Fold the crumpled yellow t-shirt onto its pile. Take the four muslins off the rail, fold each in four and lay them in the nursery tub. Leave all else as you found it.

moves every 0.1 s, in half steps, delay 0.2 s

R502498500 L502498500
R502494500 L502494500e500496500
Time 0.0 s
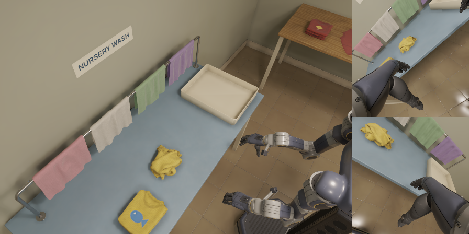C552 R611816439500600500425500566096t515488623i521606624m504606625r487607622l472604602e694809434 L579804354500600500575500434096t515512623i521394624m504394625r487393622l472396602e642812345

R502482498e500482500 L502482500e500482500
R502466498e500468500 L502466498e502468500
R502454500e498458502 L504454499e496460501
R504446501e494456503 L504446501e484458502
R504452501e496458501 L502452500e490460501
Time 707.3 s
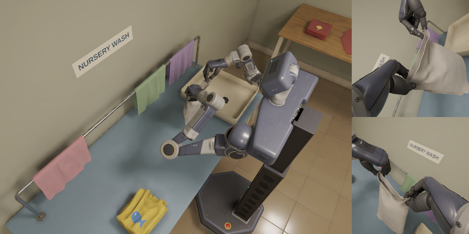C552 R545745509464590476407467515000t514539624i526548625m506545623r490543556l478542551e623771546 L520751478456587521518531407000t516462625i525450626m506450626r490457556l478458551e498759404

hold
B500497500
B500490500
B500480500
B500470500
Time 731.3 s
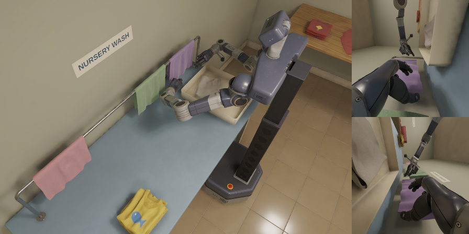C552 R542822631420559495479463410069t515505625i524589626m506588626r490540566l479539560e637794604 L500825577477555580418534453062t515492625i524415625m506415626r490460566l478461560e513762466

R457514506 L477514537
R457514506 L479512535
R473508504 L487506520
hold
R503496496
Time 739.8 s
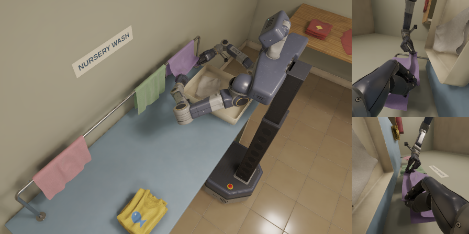C552 R546813623422563503465461415000t514537625i523548625m505548626r490543556l478541551e645801593 L511813574471563572432539438000t516459624i525453625m503454625r490457556l478458551e512755453

hold
Le507518495
Le514532488
Le516536488
Le515534492
Le517536490
Le519538493
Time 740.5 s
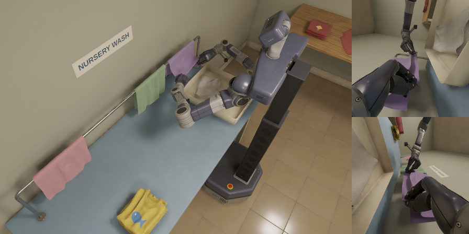C552 R546813623422563503465461415000t514537625i523548625m505548626r490543556l478541551e645801593 L511813574471563572432539438000t516459624i525453625m503454625r490457556l478458551e516762450

Le521538495
Le523538495
Le525540497
Le526542500
Le528544500
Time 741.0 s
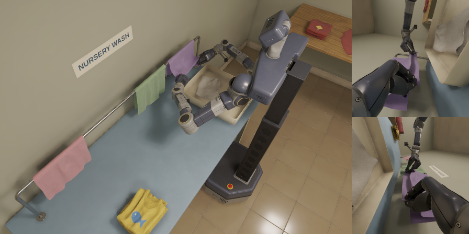C552 R546813623422563503465461415000t514537625i523548625m505548626r490543556l478541551e645801593 L511813574471563572432539438000t516459624i525453625m503454625r490457556l478458551e522773448

Le532546504
Le537548507
R502496498 L503496496e539548509
R514476488494504497500 L512478486501496496500e523522491
R530450476491508495500 L526450473499492490500e503486466
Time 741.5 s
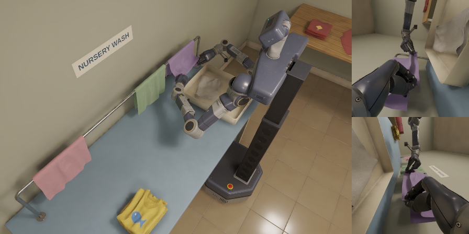C552 R546813623422563503465461415000t514537625i523548625m505548626r490543556l478541551e645801593 L511813574471563572432539438000t516459624i525453625m503454625r490457556l478458551e532786449

R537434469489510494500 L533434466498490486500
R537432467487510494500 L535432464498490486500
R534434470487510492500e516504490 L533434466498490486500
R530434474487510492500 L530434470500490486500
R528432476485510494500 L528432474500490484500
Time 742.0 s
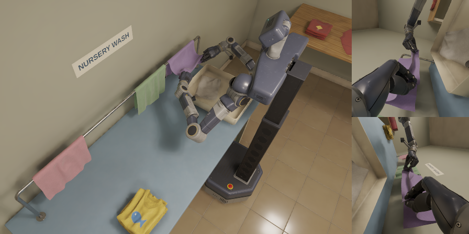C552 R554799617426567502457455422000t514537625i523548625m505548627r490543556l478541551e650804587 L519799566472567569442545433000t516459624i525453625m503454625r490457556l478458551e529775438

R528430476484510496500 L526430473498490484500
R526430475486508496500 L524430473500492486500
R521430477488508496500 L522430475502492488500
R521428479490508501500 L519430476504492488500e497428475
R521428481490506503500 L519428478505494491500e506440475
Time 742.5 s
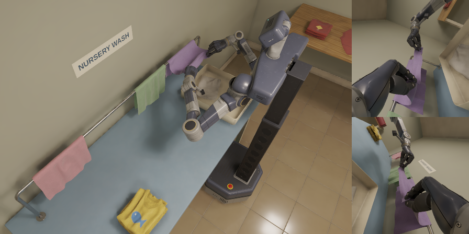C552 R561780610430571500447448433000t514537625i523549625m505548627r490543556l478541551e651803589 L525780559476571566455552428000t516459624i525452625m503454625r490457556l478458551e523751428

R519428480490506501500 L519428478505494491500e509438479
R517426480490506501500e501488522 L517428478503494490500e513436476
R517426480488506502500e509476538 L515426478505494491500e519442476
R517426480490506503500e512472548 L515426478505492491500e523448477
R515426480490508503500e506470547 L515424480505492491500e525452477
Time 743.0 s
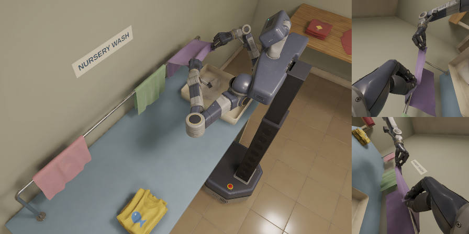C552 R566760604429571497444441442000t514537625i523549625m505548627r490543556l478541551e652798597 L530760553479571567465559427000t516459624i525452625m503454625r490457556l478458551e527733422

R513424480490506503500 L515424482505494491500e527454482
R511424481490506501500 L513424482505494491500
R510422483490508501500 L511424481505494491500
R508422485490506503500 L508422483505494491500e522484485
R506424485490506503500 L506424485505494491500e514496490
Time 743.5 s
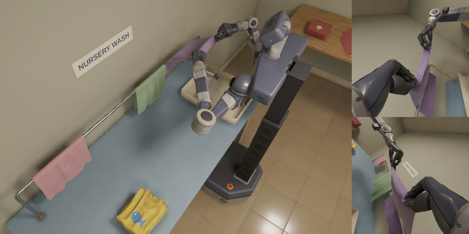C552 R569739599429570495440436452000t514537625i523548625m505548627r490543556l478541551e653786612 L533739548480569569476565428000t516459624i525453625m503454625r490457556l478458551e535720416

R504448488492504503500 L503448490e505500493
R503480494 L501480496502498498500e500500502
Le498504500
L502500498
hold
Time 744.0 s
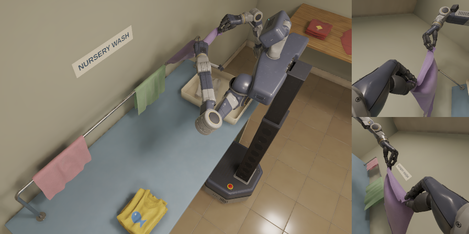C552 R570726596427568493440432459000t514537625i523548625m505548627r490543556l478541551e652778618 L534726545481568571482568429000t516459624i525453625m503454625r490457556l478458551e537719414

hold
hold
hold
R500500500 L500502498
hold
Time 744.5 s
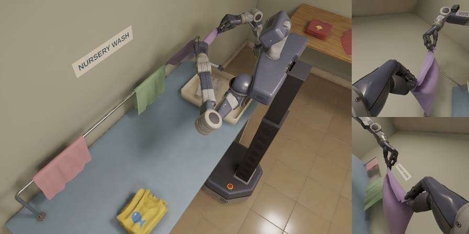C552 R570726596427568493440431459000t514537625i523548625m505548627r490543556l478541551e652778618 L534726545481568571482568429000t516459624i525453625m503454625r490457556l478458551e537720414

R502500500
hold
hold
hold
hold
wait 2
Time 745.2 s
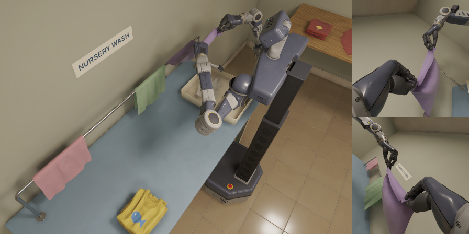C552 R570726596427568493440431459000t514537625i523548625m505548627r490543556l478541551e652779618 L534726545481568571482568429000t516459624i525453625m503454625r490457556l478458551e537720414

Le494510503
Le485528506
Le481538509
hold
hold
hold
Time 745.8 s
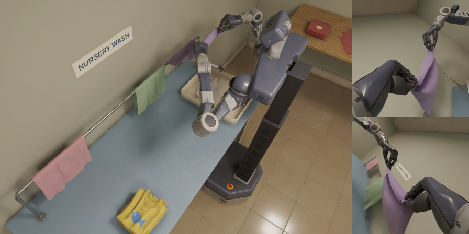C552 R570726596427568493440431459000t514537625i523548625m505548627r490543556l478541551e652779618 L534726545482568571482569430000t516459624i525453625m503454625r490457556l478458551e534726415

hold
B492501500
B478502500
B463504500
B453505500
R514494488502502500500 B449505500
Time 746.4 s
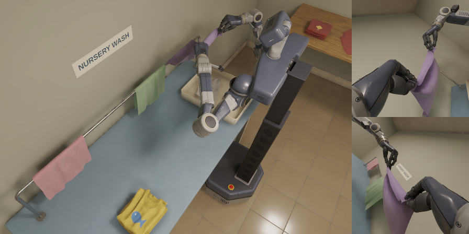C552 R573727594428568492440432459000t514537625i523548625m505548627r490543556l478541551e659779612 L537727543482569571482568429000t516459624i525453625m503454625r490457556l478458551e541726409

L503498494500500500500 B451505500
B460504500
R488504511 L488504511 B474503500
B490502500
B499506500
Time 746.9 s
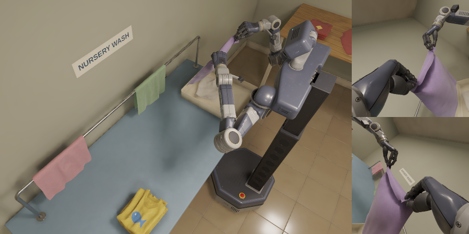C552 R595725574427568494440432459000t514537625i523548625m505548627r490543556l478541551e677778597 L559726523481568571481569430000t516459624i525453625m503454625r490457556l478458551e558726394

B502516500
B501528500
B500539500
B499548500
B499554500
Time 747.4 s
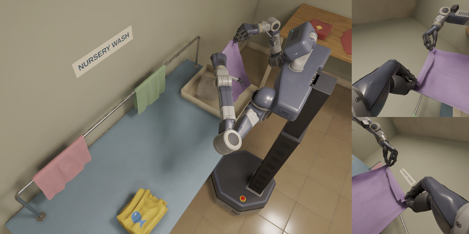C552 R589727570427568493440431459000t514537625i523548625m505548627r490543556l478541551e670778588 L554726519482569570482568429000t516459624i525453625m503454625r490457556l478458551e552727384

B499558501
B500560501
B500560500
B500558500
B500553500
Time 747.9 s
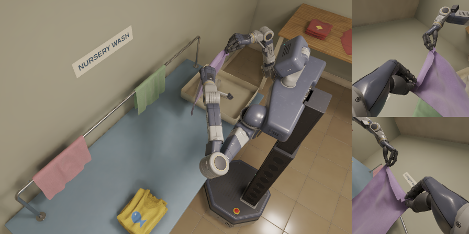C552 R571726542427568493440432459000t514537625i523548625m505548627r490543556l478541551e652778561 L536726491482568571482568429000t516459624i525453625m503454625r490457556l478458551e534726358

B500546500
B500537501
B500526501
B500515500
hold
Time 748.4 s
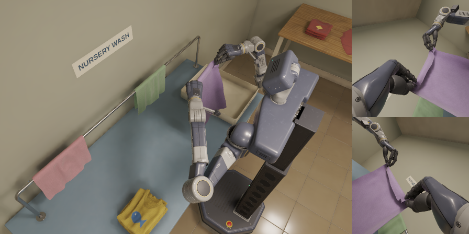C552 R556726520428569493440432458000t514537625i523548625m505548627r490543556l478541551e638778542 L520726468482568571482569430000t516459624i525453625m503454625r490457556l478458551e521725339

hold
hold
hold
hold
hold
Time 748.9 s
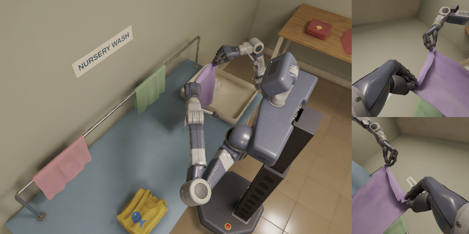C552 R556726520427568493440432459000t514537625i523548625m505548627r490543556l478541551e638778541 L520726468481568571482568429000t516459624i525453625m503454625r490457556l478458551e520726338

hold
hold
hold
hold
hold
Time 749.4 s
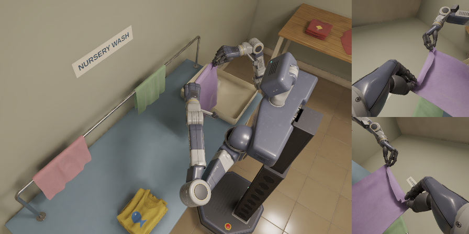C552 R555726519427568493440432459000t514537625i523548625m505548627r490543556l478541551e638778541 L520726468481568571482568429000t516459624i525453625m503454625r490457556l478458551e520726338

hold
hold
hold
hold
R506512489 L506512489e514502486
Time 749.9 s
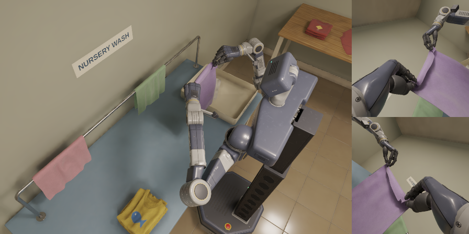C552 R555726519427568493440432459000t514537625i523548625m505548627r490543556l478541551e638778541 L520726468481568571482568429000t516459624i525453625m503454625r490457556l478458551e520726338

R509524479500502500500 L509524479500498500500e525508477
R510528473 L510528473e532510474
R510528473500502500500 L510528473500498500500e532512476
R510528475500502500500 L508530475500496500500e530524476
R507528477 L507530477e527536478
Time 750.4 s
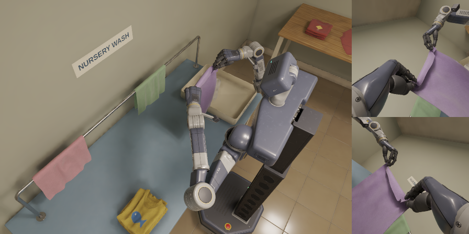C552 R556731515427568494439432459000t514537625i523548625m505548627r490543556l478541551e639785535 L521731463481568571483568429000t516459624i525452625m503454625r490457556l478458551e527728332

R507528477500502500500 L508530475
R510528475 L506528475498498500500
R510528475502502500500 L508528475
R510528475502504500500 L510528475500498500500
R510528475 L510528475500496500500
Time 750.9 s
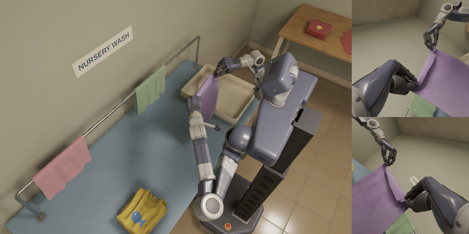C552 R558739508427568495439432460000t514537625i523548625m505548627r490543556l478541551e640793526 L522740457479568570485568429000t516459624i525452625m503454625r490457556l478458551e535740327

R509526477 L507526477e539558493
R508516487 L506516485e524546499
hold
hold
hold
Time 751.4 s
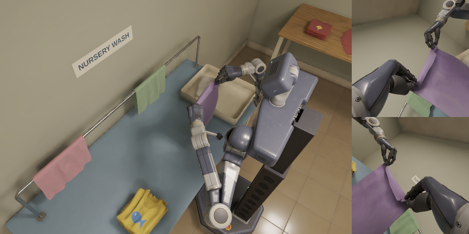C552 R560746503427568497438432461000t514537625i523548625m505548627r490543556l478541551e640800517 L524746452478568570486569429000t516459624i525452625m503454625r490457556l478458551e543752325

R502498500
hold
hold
L502498498
hold
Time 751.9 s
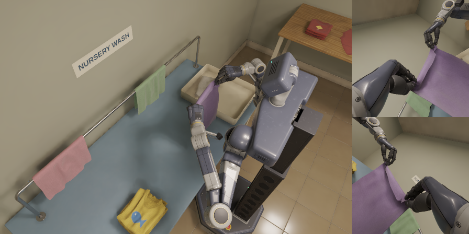C552 R560746503427568496438432461000t514537625i523548625m505548627r490543556l478541551e640799518 L524746452478568570486568428000t516459624i525452625m503454625r490457556l478458551e543751325

hold
R493526507498502498500 L491524507
R482550516 L480548515498498500500
R473554518 L473554518498498498500
R471548520500500498500 L471548518498500498500
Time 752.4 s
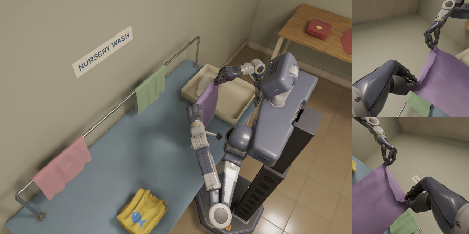C552 R558750504428569496437432462000t514537625i523548625m505548627r490543556l478541551e639803510 L523750453478569569486568428000t516459624i525452625m503454625r490457556l478458551e541753326

R468540524501500496500 L467540522
R464534527501500496500 L464534527496500499500e460518525
R459530531501498496500 L459528531496502499500e453514530
R457526534 L455524532496502501500e453510532
R455524534502498498500 L453524532496502501500e457514532
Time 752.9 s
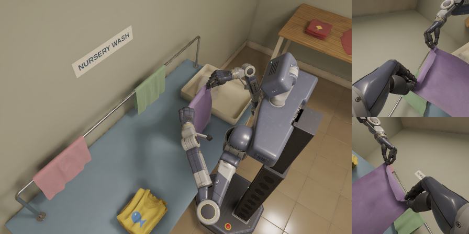C552 R548762511430571496436434462000t514537625i523548625m505548627r490543556l478541551e636806505 L513762460480570568487567427000t516459624i525452625m503454625r490457556l478458551e531758333

R455524532502498498500 L453526532e461516537
R457526532501498496500 L455528530496502499500
R459528531501500496500 L458528528494502497500
R459530531501500496500e492486527 L458530528
R459532531499500494500 L458532528496500499500
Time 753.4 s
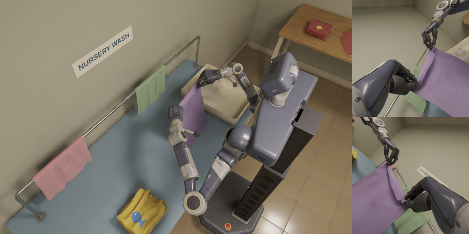C552 R535770520432573494434436460000t514537625i523548625m505548627r490543556l478541551e633803512 L499770469482573566485564425000t516459624i525452625m503454625r490457556l478458551e520762343

R460534529499500494500 L460534529494500499500
R460536529501500496500 L462534529494500497500
R462536529501498496500 L462536527494500497500
R464536527501498494500 L462538525494500499500
R466540526501500494500 L464540525494502499500
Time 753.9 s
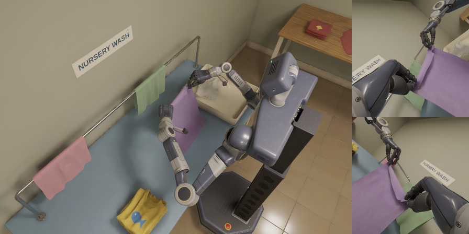C552 R523780529436577493431440459000t514537625i523548625m505548627r490543556l478541551e629799519 L488780478484577562486561422000t516459624i525452625m503454625r490457556l478458551e513766354

R466542526501500494500 L464542525494502499500
R466544526503500494500 L466544524494500501500
R468546524503500494500 L468546524494500501500
R471546520501500494500 L469546522494500499500
R473548518501500494500 L471546518494500499500
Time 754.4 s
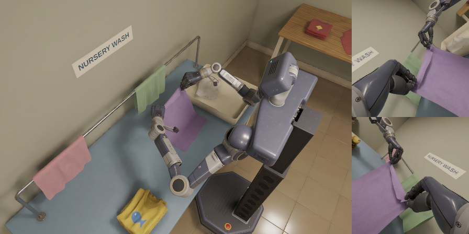C552 R512792536442581493428444458000t514537625i523548625m505548627r490543556l478541551e623796524 L477793485486580558485556418000t516459624i525452625m503454625r490457556l478458551e509770365

R475550519503498494500e480488513 L475550517494502499500
R479552517503498494500e480488513 L478552515494502499500
R482556514501498494500e479490509 L480556513492502499500
R484554512501498494500 L484552512494502499500
R491532507 L491530507
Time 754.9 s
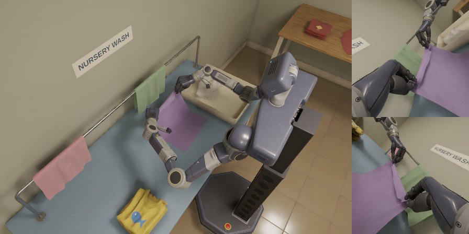C552 R505807541447584493426449456000t514537625i523548625m505548627r490543556l478541551e617793526 L470807490488584553485551416000t516459624i525452625m503454625r490457556l478458551e507775376

L498510500498500500500
L503498496
hold
hold
hold
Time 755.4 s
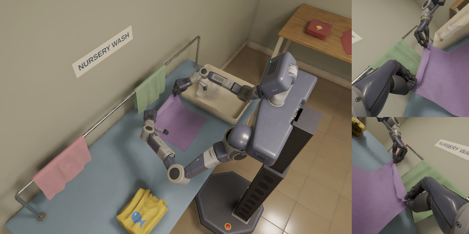C552 R503813542448585493425451455000t514537625i523548625m505548627r490543556l478541551e616793526 L468813491490585551484549415000t516459624i525452625m503454625r490457556l478458551e507776378

hold
R524498489498498500500 L524500485
R545498478 L546500472500502498500
R552500473498498500500 L555500469500504498500e523514463
R550502475498496498500 L555502469e523514465
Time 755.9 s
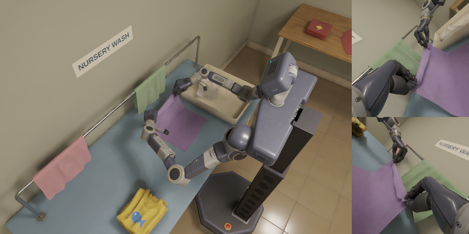C552 R506813541449585491426451455000t514537625i523548625m505548627r490543556l478541551e619795524 L471814490490585551484549414000t516459624i525452625m503454625r490457556l478458551e509777374

R548506476498496498500 L552506471498502498500e523510467
R545508478496498497500 L548506472499504496500e522508469
R545510478496498497500 L548508472499504496500
R545512478498496498500 L549512470498504498500
R547518478498496498500 L548516472498504498500
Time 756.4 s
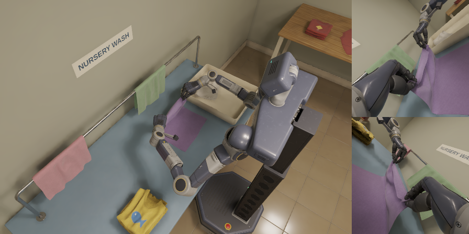C552 R519815534450586489426451454000t514537625i523548625m505548627r490543556l478541551e628801516 L485815482494586551483550415000t516459624i525452625m503454625r490457556l478458551e516780364

R545524478498496498500 L548522474498504498500
R543526478498496498500 L546528474498504498500
R543530480499496496500 L546532474498504498500
R541532481499496496500 L544532474498504498500
R539532479498496498500 L542532474496504497500
